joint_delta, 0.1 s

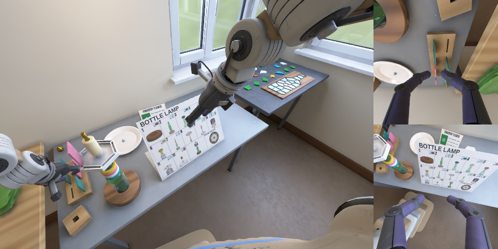R joints 136 33 -106 130 -65 11 -105, 380 -166 390, 38 17 -91, 42 -91 0, 46, tips 0 -31 146, 0 31 147. L joints 97 34 -125 98 -52 -25 77, 492 311 141, 42 11 -90, -28 96 -1, 20, tips 0 18 146, 0 -18 146. Torso joints 504. Base. Head -20 45. Camera 98 -27 676, 66 -24 -71, -34 -94 0

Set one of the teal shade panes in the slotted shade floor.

R497500498501501496501501t500500500i500501500 L447493510479523446486500i500500500 T503 B500500500 E501500
